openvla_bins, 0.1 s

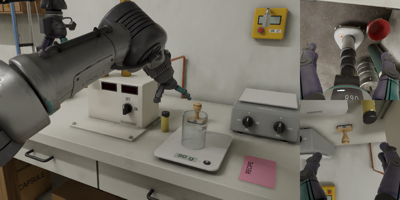R 72 -14 760, 35 46 82, -87 -15 46, 78, tips 0 -45 96, 8 44 97, -8 44 97. L -217 -89 606, -1 96 29, 89 15 -43, 83, tips 0 50 96, 8 -49 97, -8 -49 97. Camera 1169, 1 -96 -29

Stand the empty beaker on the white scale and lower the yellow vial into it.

123 133 136 135 127 123 239 128 128 128 128 128 128 128 128 128 128 128 128 128 128 128 255 128 128 128 128 128 128 128 128 128
